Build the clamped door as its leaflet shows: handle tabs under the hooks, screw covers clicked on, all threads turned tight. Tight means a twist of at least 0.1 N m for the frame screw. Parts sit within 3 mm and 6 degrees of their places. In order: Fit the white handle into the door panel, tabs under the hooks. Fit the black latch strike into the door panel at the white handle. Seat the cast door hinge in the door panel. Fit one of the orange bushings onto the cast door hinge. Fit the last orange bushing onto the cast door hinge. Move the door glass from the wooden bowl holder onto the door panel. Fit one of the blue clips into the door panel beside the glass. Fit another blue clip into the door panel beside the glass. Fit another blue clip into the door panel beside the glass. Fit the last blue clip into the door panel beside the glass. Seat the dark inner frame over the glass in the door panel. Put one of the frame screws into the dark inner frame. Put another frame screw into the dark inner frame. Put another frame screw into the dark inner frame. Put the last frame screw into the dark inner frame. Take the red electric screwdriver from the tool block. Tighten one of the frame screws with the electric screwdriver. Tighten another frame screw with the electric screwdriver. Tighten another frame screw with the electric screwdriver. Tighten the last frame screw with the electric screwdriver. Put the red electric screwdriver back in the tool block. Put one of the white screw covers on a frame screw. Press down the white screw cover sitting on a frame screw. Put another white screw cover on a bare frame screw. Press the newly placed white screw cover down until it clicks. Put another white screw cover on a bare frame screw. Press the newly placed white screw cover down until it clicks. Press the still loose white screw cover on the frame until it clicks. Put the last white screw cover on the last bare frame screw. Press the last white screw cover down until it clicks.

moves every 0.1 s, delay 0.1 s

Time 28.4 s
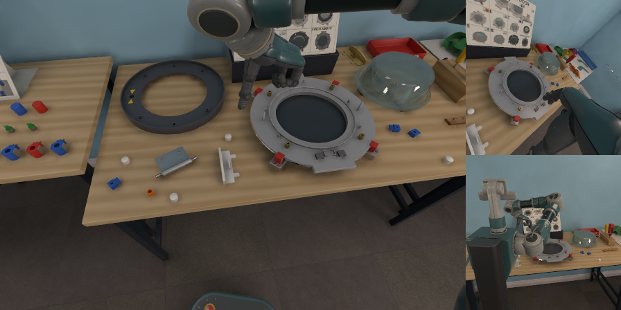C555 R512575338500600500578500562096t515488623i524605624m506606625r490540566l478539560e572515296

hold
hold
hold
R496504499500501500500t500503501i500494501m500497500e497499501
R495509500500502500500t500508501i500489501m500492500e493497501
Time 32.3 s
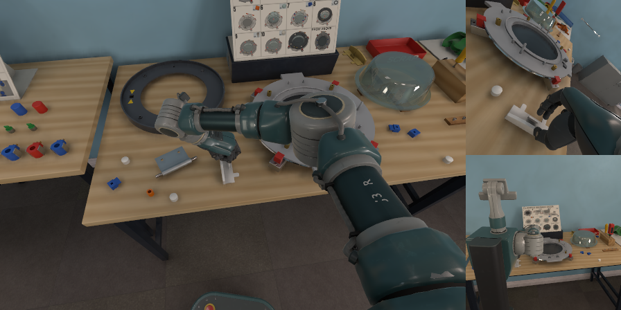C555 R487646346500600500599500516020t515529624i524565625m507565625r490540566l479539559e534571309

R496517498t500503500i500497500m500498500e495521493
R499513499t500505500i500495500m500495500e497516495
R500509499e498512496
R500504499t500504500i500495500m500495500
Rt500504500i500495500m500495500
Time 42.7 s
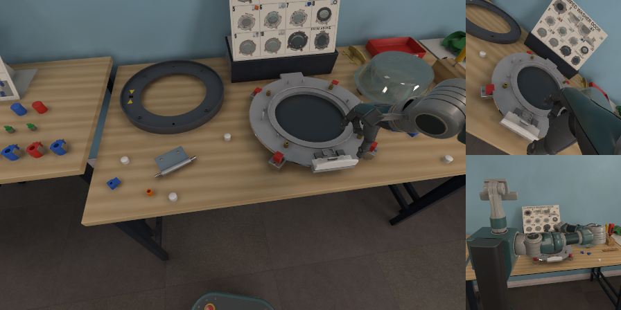C555 R571613339498600499484501599058t515497625i519598626m505544588r490541566l479540559e621548247

Rm501499492
Ri498502499
hold
Rm500500499
B501498501
B502495502
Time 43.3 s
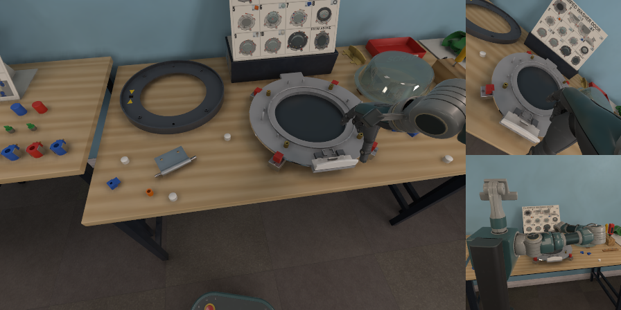C555 R571613339498600499484501599072t515487623i515606623m506543575r490541566l479540559e621548247

B503492503
B503489504
B504486505
B506483506
B507480507
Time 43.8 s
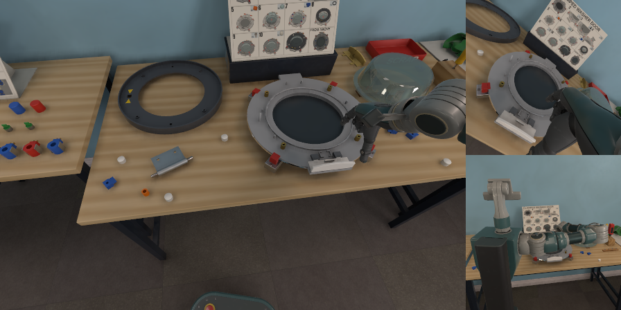C555 R571613340498600499484501599072t515487623i515606623m506543574r490541566l479540559e620548246

B508477509
B509474510
B510472511
B510469512
B511467513
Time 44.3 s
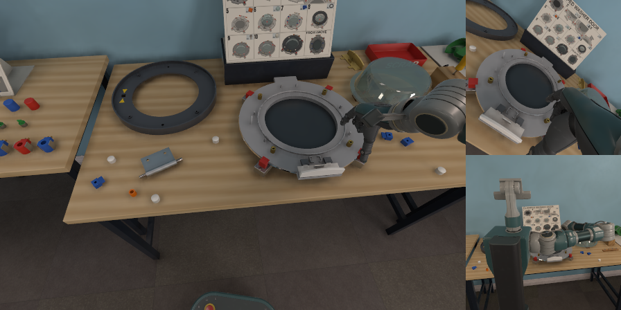C555 R571613340498600499484501599072t515487623i515606623m506543574r490541566l479540559e619548246

B512464514
B514462514
B514459515
B515458516
B515456517
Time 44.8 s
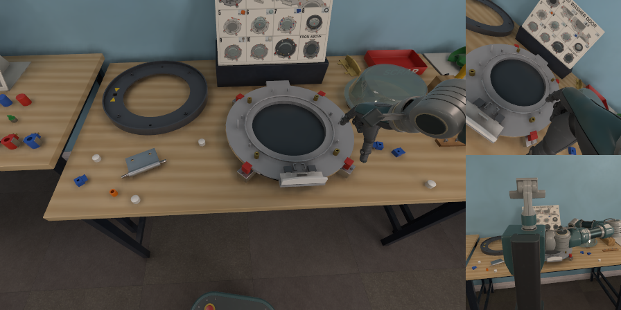C555 R571613340498600499484501599072t515487623i515606623m506543574r490541566l479540559e619548246

B516454518
B517452518
B517451519
B518450519
B518449520
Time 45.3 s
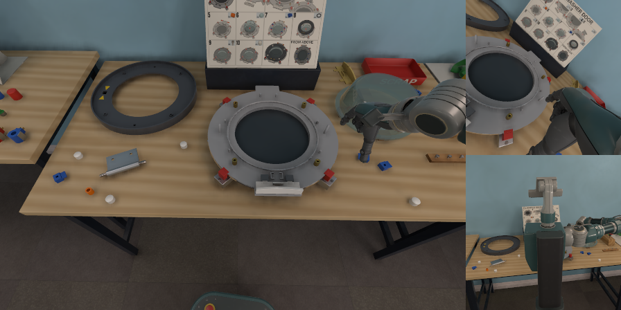C555 R571613340498600499484501599072t515487623i515606623m506543574r490541566l479540559e618548245

B519448520
B519447521
B519446521
B519445521
B519445521
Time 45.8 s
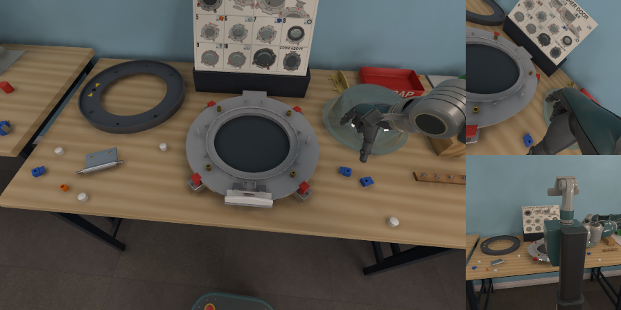C555 R571613340498600499484501599072t515487623i515606623m506543574r490541566l479540559e618548245

B519445521
B519445521
B520445521
B520446521
B519446521
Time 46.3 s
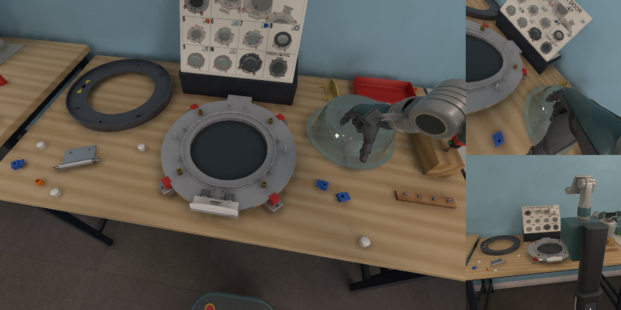C555 R571613340498600499484501599072t515487623i515606623m506543574r490541566l479540559e618548245

B518447520
B518448520
B518449519
B518450519
B517451519
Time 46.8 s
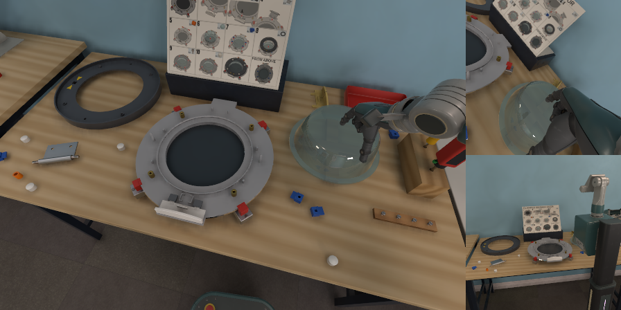C555 R571613340498600499484501599072t515487623i515606623m506543574r490541566l479540559e618548246

B517453519
B516454518
B515456516
B514458516
B514461515
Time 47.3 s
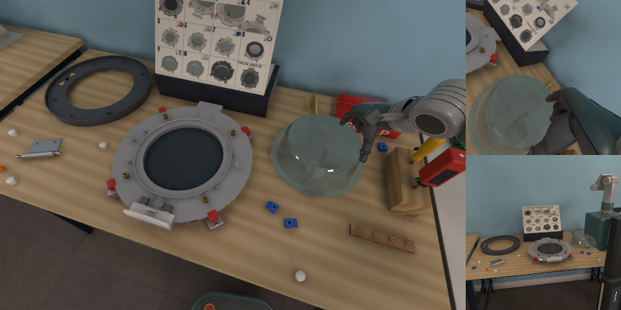C555 R571613339498600499484501599072t515487623i515606623m506543574r490541566l479540559e618548246

B513463515
B512465513
B511467513
B511470511
B510472511
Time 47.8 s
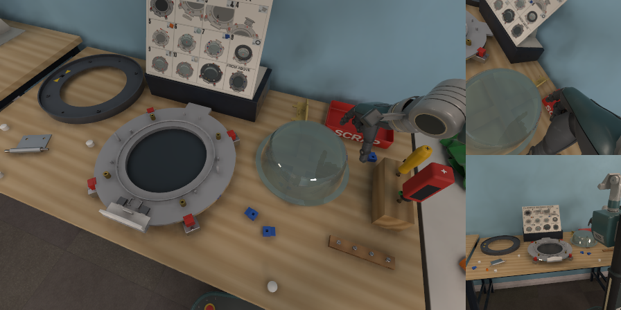C555 R571613339498600499484501599072t515487623i515606623m506543574r490541566l479540559e619548246

B509475509
B507478509
B506481507
R498499499 B505484506
B505486505
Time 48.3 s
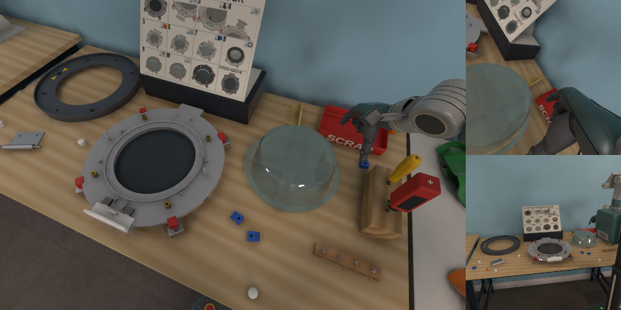C555 R571613339498600499484501599072t515487623i515606623m506543574r490541566l479540559e620548246

B504489504
B502493503
B501496501
hold
hold
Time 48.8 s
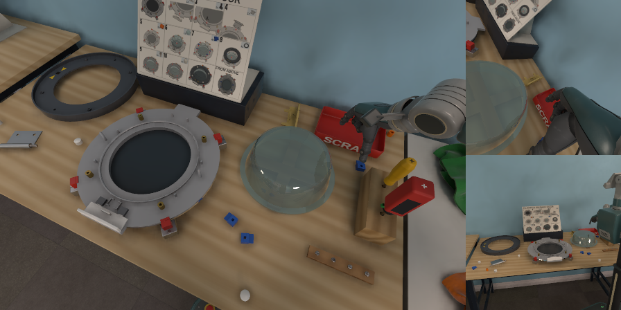C555 R571613339498600499484501599072t515487623i515606623m506543574r490541566l479540559e620548247

hold
hold
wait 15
R502501502500499500500t500503501i500491502
R507503507500497500500t500508502i500485502
R515507514500494500500t500512501i500483501
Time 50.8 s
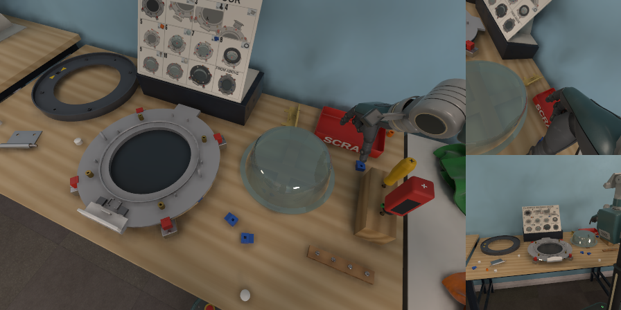C555 R572613340497600499484501599071t515488623i515604624m506543574r490541566l479540559e621548247

R522510519500492501500t500511500i500487500
R530513523500489501500t500511500i500488500
R536514523500487502500t499511500i500487500
R539516517500486502500t500513500i500487500
R540517509500485501500t500511500i500488500
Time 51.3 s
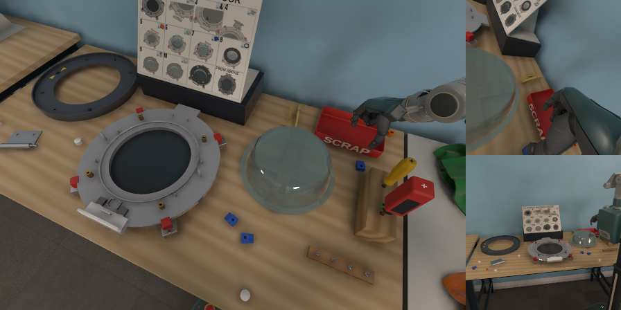C555 R585619350496600498468501595042t515505625i515581625m506543574r490541566l479540559e619550252

R540518498500484501500t500510500i500495500
R539517489500484501500t500510500i500496500
R537517479501485502500t500510500
R534516472500486501500t500501500i500495500
R529514469500488501500t500505499i501490498m500500498r500500498l500500499
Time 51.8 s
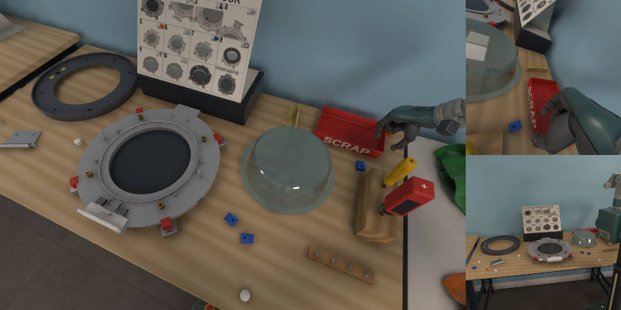C555 R606629349494600496444500583020t515521625i515570625m506543574r490541566l479540559e619557253

R522510472500490501500t500502500i499500500m499500500r500500501l500499501e502503493
R515507479500493500500t500507499i500497499m500500499r500499500l500499500
R509504487500496500500t500501500i499506501m500500501r500500501l500500501
R503502494499498500500
R501500497
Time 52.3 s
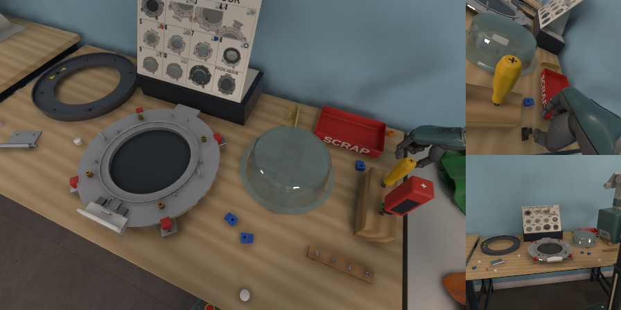C555 R617634338493600495432499574012t515527624i515565625m506543573r490540566l478539559e620559249

Ri500501500
hold
hold
R499500499500503501500
R500501499499506502500
R502503499497512504500
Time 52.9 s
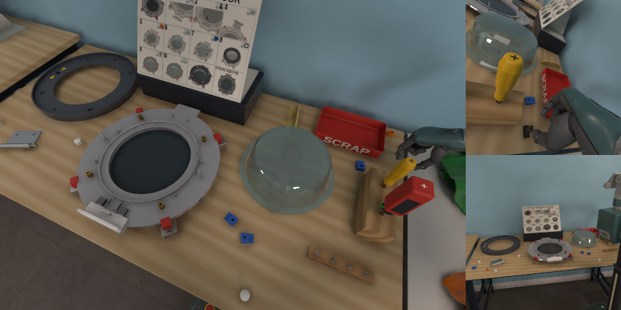C555 R618635337493600494433500574016t515525624i515568625m506543574r490540566l478539560e620559249

R504504499496517506500
R506505499496522507500
R507506498496525509500
R507507498496526510500
R507507498497526510500
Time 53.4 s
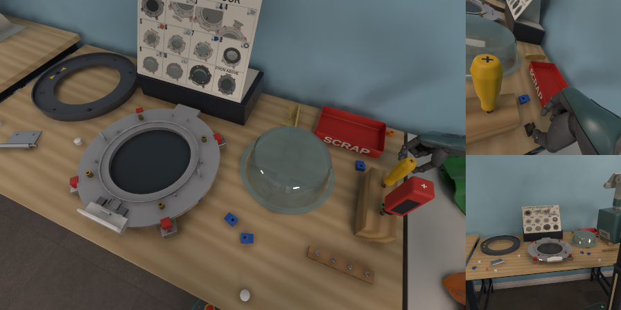C555 R620637337479597492460499592016t515525624i515568625m506543574r490540566l478539560e620560246

R507507498498526510500
R507507497499526510500
R505506497500524510500
R504505497500520508500e501498491
R503503498501514506500e501499497
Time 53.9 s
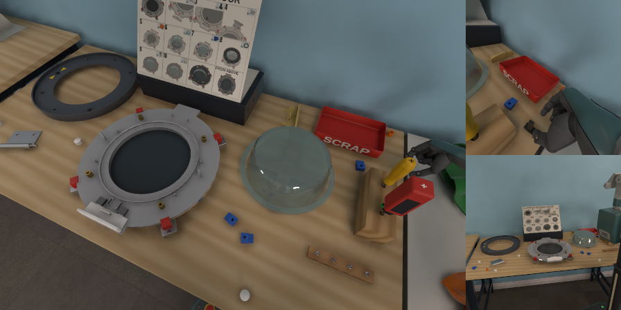C555 R624641337459591503506500600016t515525624i515568625m506543574r490540566l478539560e621561240

R501501499501509503500
R500501498500505501500
hold
hold
R498498500
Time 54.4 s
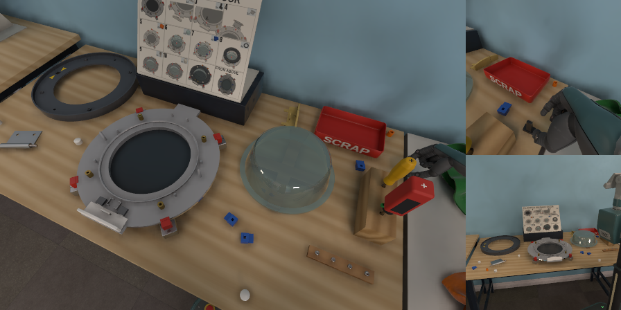C555 R625643336455589510521500598016t515525624i515568625m506543574r490540566l478539560e622560238

hold
R498499500
R496503500
R493508500
R491512501
R491514501e498514505
R492514501e498515504
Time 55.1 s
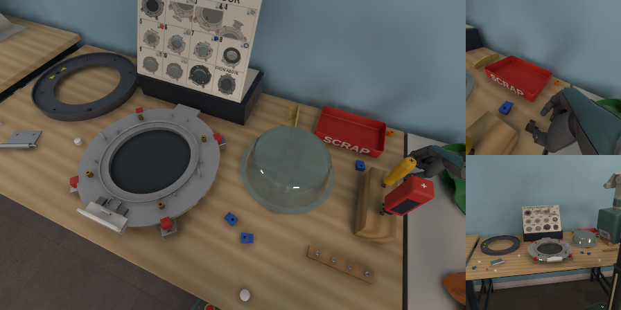C555 R623646337454588510521500598016t515525624i515568625m506543574r490540566l478539560e621562240

R492514500500500500500t500502500i500498500e497513502
R492509501t500504500i500496500
R494507500
Rt500504500i500496500
Rt500503500i500496500
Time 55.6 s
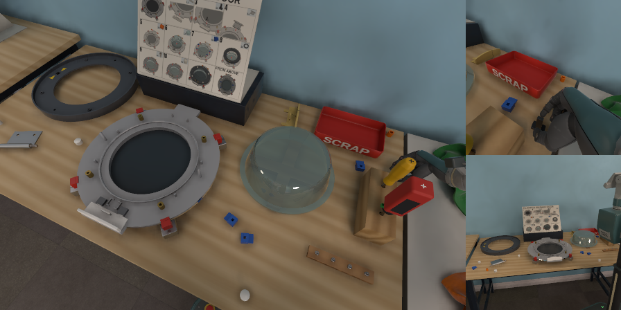C555 R619653338454588510521500598011t515528624i515565625m506543574r490540566l478539560e621567241

Rt500503500i500496500
Rt499503500i500495500
Rt499503500i500495500
Rt500503500i501495500
Rt500504500i500495500
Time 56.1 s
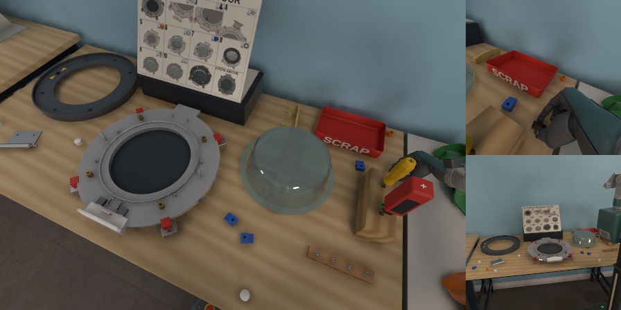C555 R619653338454588510521500598004t515532624i516559625m506543574r490540566l478539560e620567241

Ri500495500
Rt500501500i500498500
Rt501505498i501494497m500500499r500500499l501500499
Rt501508497i502492496m500500497r500500497l501500497
hold
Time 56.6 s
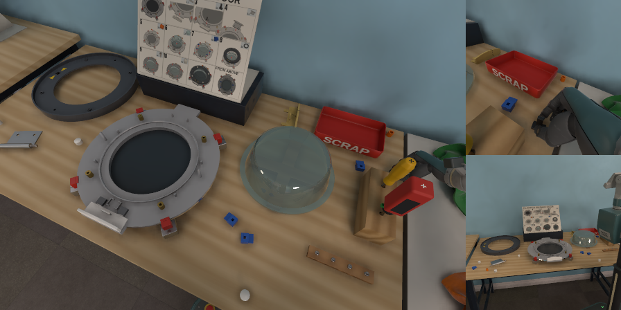C555 R619653338454588510521500598001t515534624i516556626m506543574r490540566l478539560e620567241

Rt501509498i501492498m500500497r500500497
Rm500500497r500500497l501500498
Rm500500497l501500498
Rm500500497r500500497l501500498
Rm500500497r500500497l500500498
